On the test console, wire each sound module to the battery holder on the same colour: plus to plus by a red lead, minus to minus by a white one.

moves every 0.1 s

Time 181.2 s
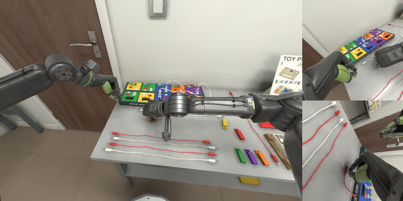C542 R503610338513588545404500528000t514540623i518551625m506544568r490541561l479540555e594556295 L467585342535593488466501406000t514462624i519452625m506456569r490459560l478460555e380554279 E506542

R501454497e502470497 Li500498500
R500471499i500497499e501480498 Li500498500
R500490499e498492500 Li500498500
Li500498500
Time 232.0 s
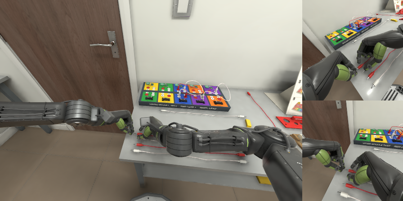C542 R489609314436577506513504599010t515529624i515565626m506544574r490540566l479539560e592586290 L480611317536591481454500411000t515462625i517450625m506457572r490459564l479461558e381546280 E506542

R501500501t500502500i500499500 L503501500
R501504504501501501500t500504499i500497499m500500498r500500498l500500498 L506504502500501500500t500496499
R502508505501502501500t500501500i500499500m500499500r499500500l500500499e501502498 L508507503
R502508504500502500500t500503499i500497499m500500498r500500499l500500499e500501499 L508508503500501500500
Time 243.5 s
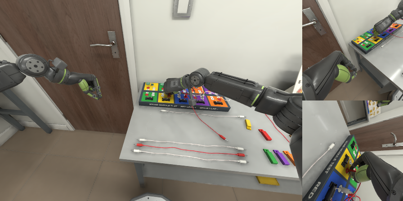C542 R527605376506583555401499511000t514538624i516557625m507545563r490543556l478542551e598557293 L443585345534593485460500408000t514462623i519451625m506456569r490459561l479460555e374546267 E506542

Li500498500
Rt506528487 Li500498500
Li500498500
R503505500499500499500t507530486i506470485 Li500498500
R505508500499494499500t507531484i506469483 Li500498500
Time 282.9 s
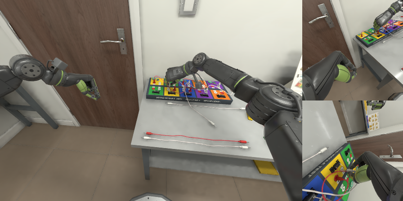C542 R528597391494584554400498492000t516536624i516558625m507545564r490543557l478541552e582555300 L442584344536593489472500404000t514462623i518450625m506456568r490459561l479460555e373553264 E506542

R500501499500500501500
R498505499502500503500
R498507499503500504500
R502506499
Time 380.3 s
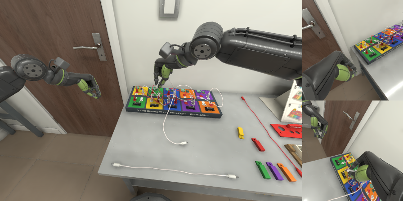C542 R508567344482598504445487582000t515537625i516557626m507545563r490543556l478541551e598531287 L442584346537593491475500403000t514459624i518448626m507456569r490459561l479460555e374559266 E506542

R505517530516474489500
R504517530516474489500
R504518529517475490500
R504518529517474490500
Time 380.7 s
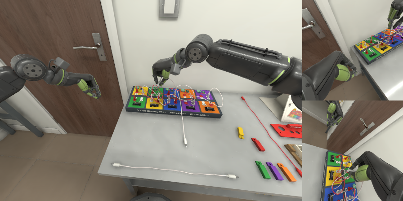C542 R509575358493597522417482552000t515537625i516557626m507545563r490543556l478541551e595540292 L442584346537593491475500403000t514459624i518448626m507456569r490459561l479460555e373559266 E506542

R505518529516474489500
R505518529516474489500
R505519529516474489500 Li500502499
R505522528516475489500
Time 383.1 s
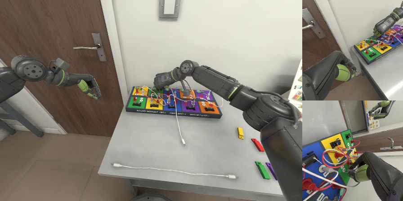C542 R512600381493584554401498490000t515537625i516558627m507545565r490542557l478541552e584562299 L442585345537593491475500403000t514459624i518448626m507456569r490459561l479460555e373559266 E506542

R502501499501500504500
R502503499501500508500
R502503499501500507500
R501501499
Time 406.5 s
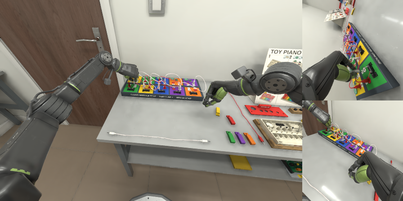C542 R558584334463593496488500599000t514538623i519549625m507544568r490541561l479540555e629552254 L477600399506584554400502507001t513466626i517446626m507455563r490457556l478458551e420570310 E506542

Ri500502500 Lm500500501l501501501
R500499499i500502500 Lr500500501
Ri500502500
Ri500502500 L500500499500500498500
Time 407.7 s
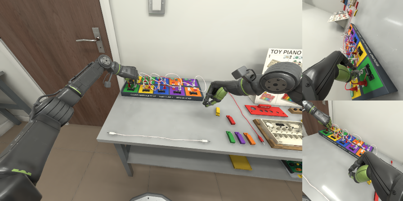C542 R558584334463593495487500599000t514538624i519549625m507544568r490541561l479540555e629552254 L477603399512585552401510507001t512467626i517447626m507455564r490457557l479459552e420572310 E506542

Ri500502500
Ri500502500
Ri500502500
Ri500502500
Ri500502500 L500500499500500502500t504482495i502514495
L501500499501499507500t504480494i502515494r500500499
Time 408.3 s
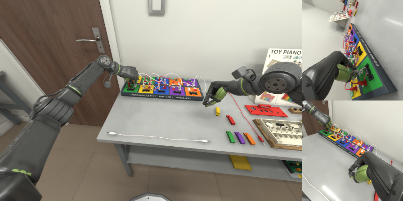C542 R558584334463593495487500599000t514538624i519549625m507544568r490541561l479540555e629552254 L477603399511585552401509507001t512467626i517447626m507455564r490457557l479459552e420572310 E506542

L501501499501497508500m500500499l500499499
L500501500500496504500
L498502499500496501500
L498502499500496500500t504479493i504519492
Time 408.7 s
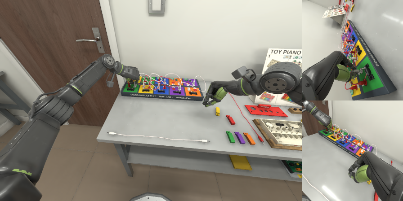C542 R558584334463593495487500599000t514538624i519549625m507544568r490541561l479540555e629552254 L477604399503585553400502502000t512466625i516446626m507455563r490457556l478458551e420571310 E506542

L499502499500497500500t504477492i504523490
L499502499t505474491i505526489
Lt505472489i505528487
Lt506470488i506531485
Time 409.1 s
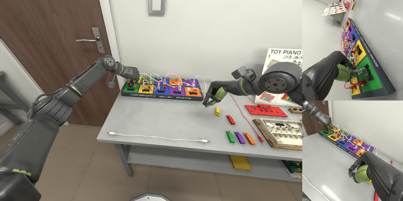C542 R558584334463593495487500599000t514538624i519549625m507544568r490541561l479540555e629552254 L477604399501585553400502499000t512465625i517446626m507455563r490457556l478458551e419572310 E506542

Lt506468487
hold
L498502499
L498503499
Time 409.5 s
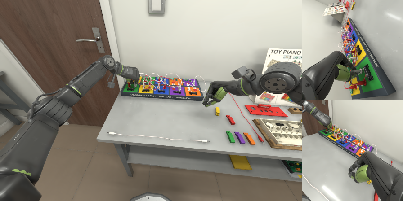C542 R558584334463593495487500599000t514538624i519549625m507544568r490541561l479540555e629552254 L477604399501585553400502499000t512465625i516447626m507455563r490457556l478458551e419572310 E506542

L498504500500501500500
hold
L498503499
hold
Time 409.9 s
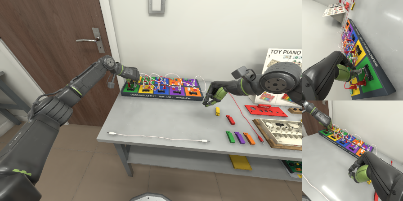C542 R558584334463593495487500599000t514538624i519549625m507544568r490541561l479540555e629552255 L477604399502585553400502500000t511465625i516447626m507455563r490457556l478458551e419572310 E506542

hold
hold
Rt500503499 L497501499500506500500t507467486i506532484
L496502500500512501500t507466485i506532483
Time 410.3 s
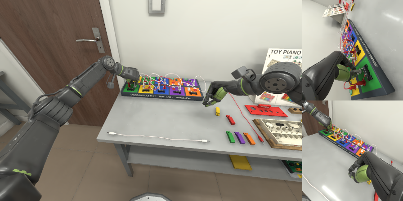C542 R558584334463593495487500599000t514538624i519549625m507544568r490541561l479540555e629552255 L477605399504585553400502503000t512465625i516447626m507455563r490457556l478458551e420572310 E506542

L495503501500515501500
L495504501500515501500i506533483
L494504501500516501500
L494505502500515501500
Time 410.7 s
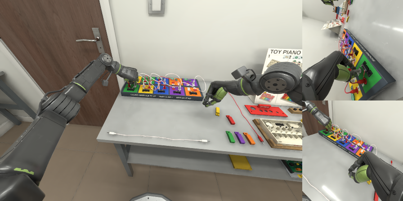C542 R558584334463593495487500599000t513538624i519549625m507544568r490541561l479540555e629552255 L476605399515585551403501526000t512465625i517446626m507455563r490457556l478458551e427569313 E506542

L496505501500510500500
hold
Ri500502500
Ri500502500
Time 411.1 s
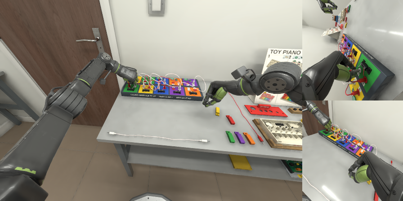C542 R558584334463593495487500599000t513538624i519549625m507544568r490541561l479540555e629552255 L476605399520585549406502534000t512465625i516446626m507455563r490457556l478458551e433566315 E506542

Ri500502500 L496505501500500501500t507465484i507535481
Ri500502500 L495506502500504501500t507463483i507537480
Ri500502500 L495507501500506501500
Ri500502500 L496507500500504501500i508537479
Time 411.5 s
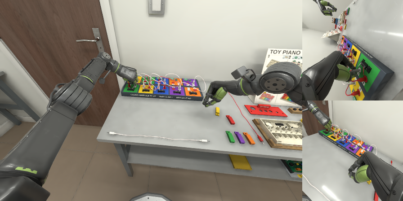C542 R558584334463593496487499599000t513538624i519549625m507544568r490541561l479540555e629552255 L476606400522585548408502539000t512464625i516445626m507455563r490457556l478458551e439562316 E506542

Ri500502500
Rt501504499i500502500
Ri500502500
Ri500502500
Ri500502500 Lt506470488i506531485
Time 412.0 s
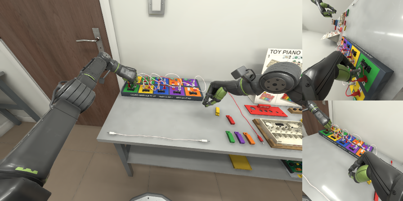C542 R558584334463593495487500599000t514538624i519549625m507544568r490541561l479540555e629552255 L476606399523585548409502541000t512464625i516446626m507455563r490457556l478458551e441560316 E506542

Ri500502500 L498504499t502488497i502512496
Ri500502500 L499501499t500501500i500499500
Ri500502500 L500498499t500502500i500497500
Ri500502500 L501494498t500505500i499496500
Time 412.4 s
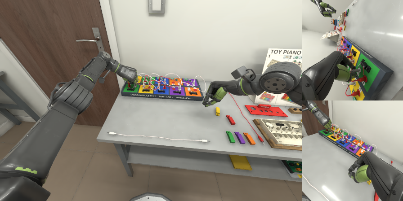C542 R558584334463593495487500599000t514538624i519549625m507544568r490541561l479540555e629552255 L476606399522585547408502540003t512466625i516443627m507455563r490457556l478458551e439562315 E506542

Ri500502500 L501488495t502510499i499489498m500499503r500501504l500500502
Ri500502500 L499482491t502507499m500502507l501502505
Ri500502500 L496477487t502502499i499494499m500501504r500503504l500501503
Ri500502500 L494473485t502498499i500500501m500501506r500501505l500502505
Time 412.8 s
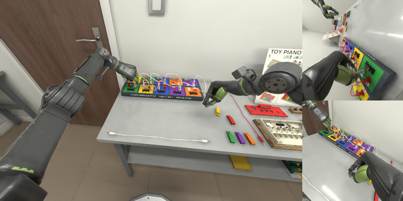C542 R558584334463593495487500599000t514538624i519549625m507544568r490541561l479540555e629552254 L476599396522585548408501540014t514474625i515433625m507456568r490459560l478459555e430564314 E506542

Ri500502500 L494469485500501500500t501497500m500500505r500501505l500501504e479493495
Ri500502500 L494468486i500502500m499500505r500499503l501501503e483490495
Ri500502500 L496477490r500500502l501500502e491492499
Ri500502500 Le497497499
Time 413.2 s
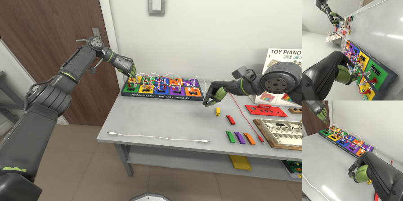C542 R558584334463593495487500599000t514538624i519549625m507544568r490541561l479540555e629552254 L474587391522585548409501540010t515471624i515435626m506456574r490460565l479461559e422562312 E506542

Ri500502500 Ll500500501
Ri500502500
Ri500502500 L501498499499499499500i500501500
R501501494i500502500 L508495494493492496500
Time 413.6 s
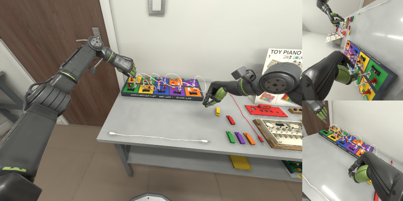C542 R558584334463593495487500599000t514538624i519549625m507544568r490541561l479540555e629552254 L474587391522585547408502540010t515471625i515435626m506456574r490460566l479461560e422562312 E506542

R502504488500499500500i500502500 L517493489487483492500
R503506485500498500500i500502500 L521492487483479491500
R503506485i500502500 L522491487482478490500
R503506485499498501500 L522492487482478490500
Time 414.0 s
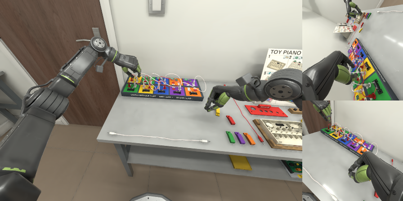C542 R559587329463593495485500599000t514538624i519549625m507544568r490541561l479540555e631553249 L482584386521592534402519510010t515471625i515436626m506456574r490460566l479461560e419565311 E506542

R503507485 L522493486482478490500
R503506485500498500500 L521492486482478490500
R504506486500498500500 L521492486482477490500
R503506486500498501500 L523494483482478490500e491500496
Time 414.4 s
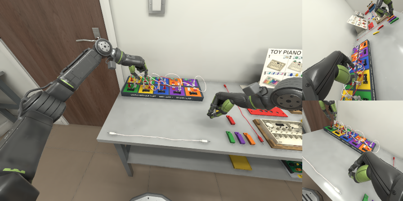C542 R561590323462592493482500598000t514538624i519549625m507544568r490541561l479540555e633554243 L492582380526595517409529472010t515471625i515436626m506456574r490460566l479461560e416567309 E506542

R503506485t500503498 L526496479482478490500
R503506485500498500500 L530500472483478490500
R504506486500498500500 L535504464483479490500
R503507486500498501500 L536509458485482492500
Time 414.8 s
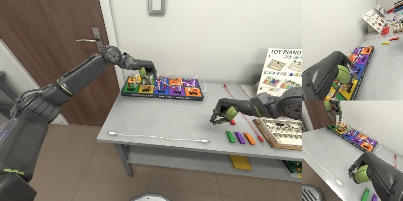C542 R562592317462592492480500598000t514538623i519549625m507544568r490541561l479540555e634555237 L505581368536593503428530438010t515471625i515436626m506456574r490460566l479461560e413567308 E506542

R503506486 L536512456487484493500
R503506486499498500500 L536513455488485494500
R503507486 L536514454488486494500
R503508487500498500500t501504499i500502500 L536514454489486494500
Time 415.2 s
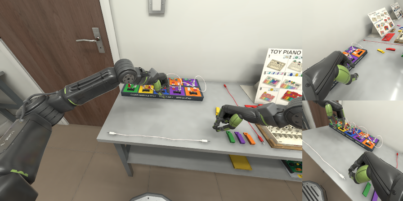C542 R564596311461592491478500597000t514538623i519549625m507544568r490541561l479540555e635556231 L521586349544590496446523419010t515471625i515436626m506456574r490460566l479461560e415571309 E506542

R502509488i500502500 L536514454489486494500
R502509490500499501500i500502500 L536513455489486494500
R501510491i500502500 L536513455489486494500
R500510494500499500500i500502500 L536514455489486494500
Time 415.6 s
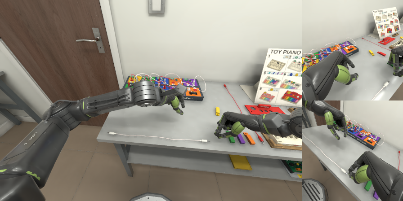C542 R565600307460591490476500597000t514538623i519549625m507544568r490541561l479540555e635557226 L537592329553584492466513407010t515471625i515436626m506456574r490460566l479461560e429579311 E506542

R500510496i500502500 L536514455489487494500
R500511498i500502500 L535516455489487494500
R499511499i500502500 L533520458490487495500
R499510499i500502500 L523528470493491497500
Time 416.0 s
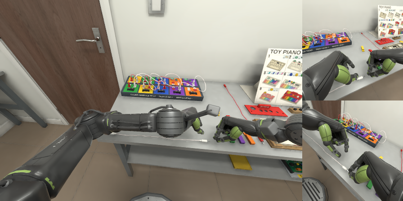C542 R565605306460591490476500597000t514538623i519549625m507544568r490541561l479540555e635557225 L552599310562578491486499401010t515471625i515436626m506456574r490460566l479461560e449589309 E506542

R499509499i500502500 L511534484496495498500e511522488
R499506500i500502500 L503525494e500513493
Ri500502500 L500510499
Ri500502500 L499501500
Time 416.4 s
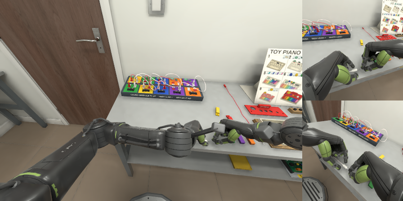C542 R565608306461591490476500597000t514538623i519549625m507544568r490541561l479540555e635558225 L556609306564576491490496401010t515471625i515436626m506456574r490460566l479461560e452596306 E506542

Ri500502500
Ri500502500
Ri500502500
R498499500i500502500
R498499501i500502500 L499499501
Ri500502500
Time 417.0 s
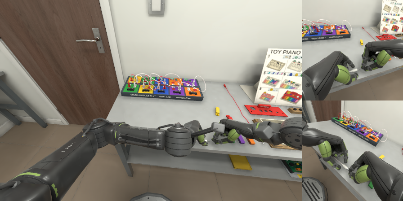C542 R565608306461591490476500597000t514538623i519549625m507544568r490541561l479540555e635558226 L556609306564576491490496401010t515471625i515436626m506456574r490460566l479461560e451596306 E506542

Ri500502500
Ri500502500
Ri500502500
R497501501i500502500 L499501501
R494504503i500502500 L500505504
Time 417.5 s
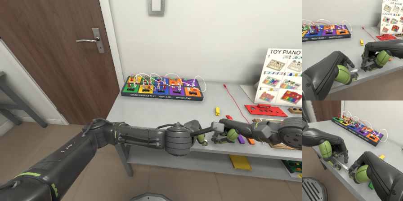C542 R564609307460591490476500597000t514538623i519549625m507544568r490541561l479540555e634558226 L556609306564576491490496401010t515471625i515436626m506456574r490460566l479461560e451596306 E506542

R491507505500499500500i500502500 L500509505500499500500
R491507505i500502500 L500509504
R494507503i500502500 L500507502
R497506501i500502500 L500506501
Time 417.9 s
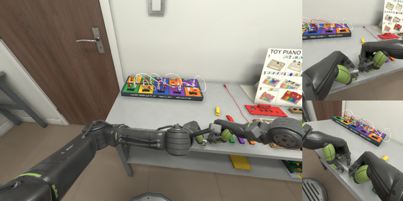C542 R562612309460591490475500597000t514538623i519549625m507544568r490541561l479540555e634559230 L556613308564576491491496401010t515471625i515436626m506456574r490460566l479461560e450597305 E506542

R499506500i500502500 L499505500
R499506499i500501499 L499505499
R499507498i500501499 L499504500
Ri500502500
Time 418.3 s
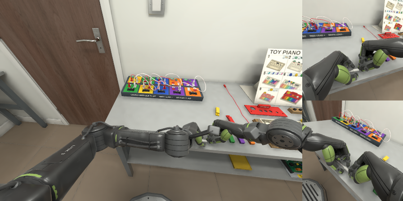C542 R562613309460591491475498597000t514537623i519547624m507544568r490541561l479540555e635559231 L556615308564576491491497400010t515471625i516437625m506456574r490460566l479461560e450599304 E506542

Ri500502500
Ri500502500 Li499499500
Rt500504499i500503500
R500505498i500503500
R500502498i500503500
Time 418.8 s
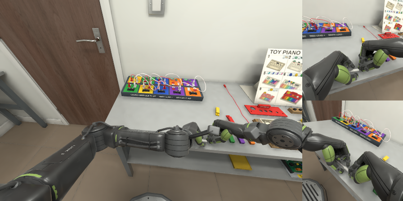C542 R562613309460591491475499597000t513537623i519547624m507544568r490541561l479540555e635559231 L556615308564576491491497400010t515471625i515437625m506456574r490460566l479461560e450599304 E506542

R501500498i500503500 Li499498500
R501501498i500502500
R501503499i500502500
R501505499i500502500
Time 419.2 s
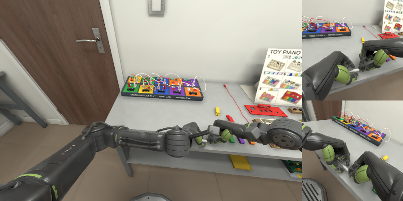C542 R562613309460591491475499597000t513538623i519548625m507544568r490541561l479540555e634559231 L556615308564576491491497401010t515471625i515436625m506456574r490460566l479461560e450599304 E506542

R500506498i500502500
Ri500501500 Li499498501
Rt501504499i500502500 Lt500499500
Rt501505500i499501500
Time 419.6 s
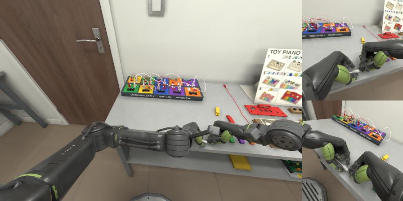C542 R563614309460591490475499597000t514539623i519549625m507544568r490541561l479540555e634559231 L556615308564576491491497401009t515470624i515436625m506456574r490460566l479461560e450599304 E506542

Li499497500
Rt501506499i499500499 Lt500495500i500505500
L499501500t500495500i500505500
Rt502506499 L498500500t500495500
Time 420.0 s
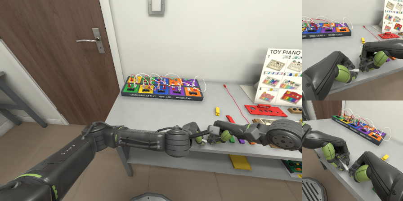C542 R563614309460591490475500597000t513539624i518549625m507544568r490541561l479540555e634559231 L556615308564576491491497400003t515466625i516440626m506456574r490460566l479461560e450599304 E506542

Ri500499499 Lt500495500i501506500
Rm500500501 L499500500t500495500i501505500
Rt501505500i499499500r500500501l500499501 Lt500497499i500503499
Ri499500500m500500502r500500502l500499502 Lt501493497i501507497m500500498r500500498l500500499
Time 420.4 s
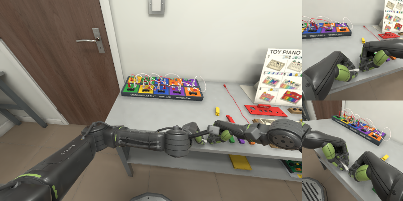C542 R563614309461591490475499597000t513540625i517550625m507544569r490541562l479540556e634559231 L556615308564576491491496400000t515464625i516442626m506456574r490460566l479461560e450599304 E506542

Rt502504500m500500503r500500502 Lt501488495i502512495m501500497r500500497l501500497
Rt502505499i500498499r500500502l500500502 Lt500491497i501508497
Lt500495498i501504498m500500497r500500497l501500497
Rt502503499i500499500 Lm500500497r500500497
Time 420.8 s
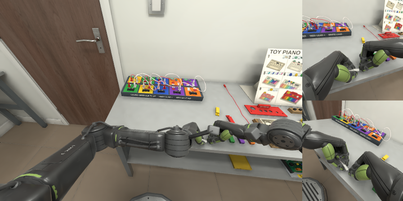C542 R563613309461591490475499597000t513540625i517550625m507544572r490541564l478540558e634559231 L556615308564576491491496401000t515464624i516442625m506456570r490460562l479461556e450599304 E506542

Rm500500501r500500501 Lt500495499m500500497r500500497l500500498
Ri500501500m500500502r500500502l501500501 Lm500500497r500499498l500499498
Rt502506498i501496499m500500501r500500501l501500500
Ri501497499m500500499r500500499l500500499
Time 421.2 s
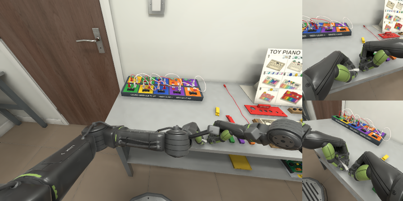C542 R563614309461591490475500597000t514540625i517551625m507544573r490541565l479540559e634559231 L556615308564576491491496401000t515464624i516442625m506456567r491459560l479460554e450599304 E506542

Rt501505498l500500499 Lm500500499r499499499
hold
Rt501503499i499500500 Lt500497499i500504499
Rt501504499i500500499m500500501r500500501 Lt500499500i500501500r501500500
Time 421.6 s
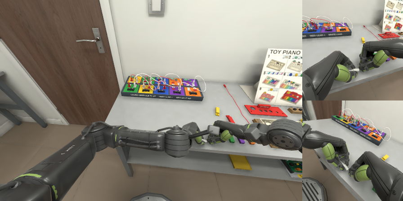C542 R563614309461591490475500597000t514540624i517551625m507544572r490541564l479540558e634559231 L556615308564576491491496401000t515464624i516441625m507456566r490459559l479460554e450599304 E506542

Rt501505498i500498499 Lt500501500i500499500m500500501
Rt501506498m500500499r500500499l500500499 Lt500503500i500497500
Rt501504499i501500500 Lt500503500
Rt501505499i500499500r500500499
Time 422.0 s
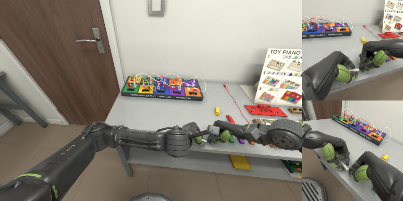C542 R563614309461591490475499597000t514540624i518550625m507544571r490540563l478540557e634559231 L556615308564576491491496401004t515466624i516439625m507456567r491459559l479460554e450599304 E506542

Rl501500501
Rt502506499i500498499m500500501 Lt500501500
Rt502507498i501496498m500500499r500500499l500500499
Rt502508498i501495498m500500498r500500498
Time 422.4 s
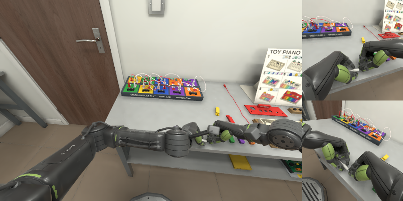C542 R563614309461591490475500597000t514541624i517552625m507544571r490540563l479540557e634559231 L556615308564576491491496401005t515467624i516439625m507456567r491459559l479460554e450599304 E506542

Rr500501498l500500498
Rt501507499m500500498
hold
Rr500500499
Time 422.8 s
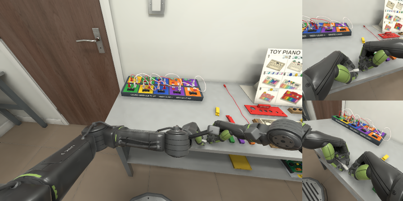C542 R563614309460591490475500597000t514542625i517552626m507544569r490541561l478540556e634559231 L556615308564576491491496401005t515467624i516438625m507456567r491459559l479460554e450599304 E506542

R498500500
R498496501l500501499
R497496501 Li500499500
R497498501
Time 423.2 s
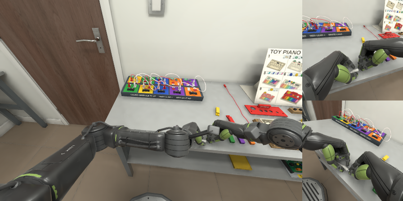C542 R562613309460591490475500597000t514542625i517552626m507544569r490541560l478540555e634559231 L556615308564576491491496401006t516468624i516439625m507456567r491459559l479460554e450599304 E506542

R498501500
R499504500
hold
R499502499
